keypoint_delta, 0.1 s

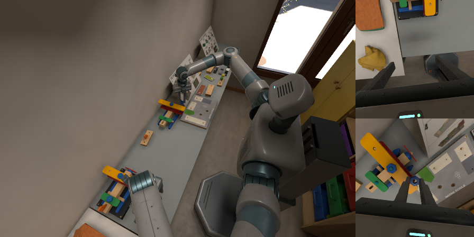R 31 899 944, 1 100 0, 95 -1 31, 29. L -104 754 167, 0 100 0, 36 0 93, 128. Base. Camera 1052, 0 76 65, 100 0 0

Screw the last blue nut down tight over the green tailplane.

R437498448527500502466500498 L500500500500500500500500500 B500500500
